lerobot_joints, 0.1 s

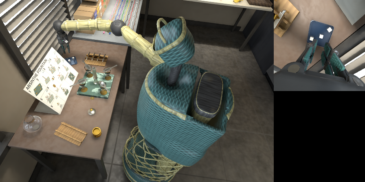R joints 99 25 65 46 112 80 -118, 1017 -301 876, 0 1 -100, 71 71 1, 25. Torso joints 570. Base. Camera 34 593 1869, 19 -59 -78, -92 -39 7
{"j1.pos": 98.6, "j2.pos": 24.9, "j3.pos": 64.7, "j4.pos": 45.5, "j5.pos": 111.7, "j6.pos": 80.3, "j7.pos": -118.1, "grip.pos": 22, "t1.pos": 570.5, "forward.pos": 0.0, "left.pos": 0.0, "turn_left.pos": 0.0}

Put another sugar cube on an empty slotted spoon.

{"j1.pos": 96.0, "j2.pos": 23.6, "j3.pos": 64.6, "j4.pos": 42.6, "j5.pos": 110.8, "j6.pos": 78.4, "j7.pos": -122.5, "grip.pos": 22, "t1.pos": 570.7, "forward.pos": 0.1, "left.pos": 0.0, "turn_left.pos": 0.0}
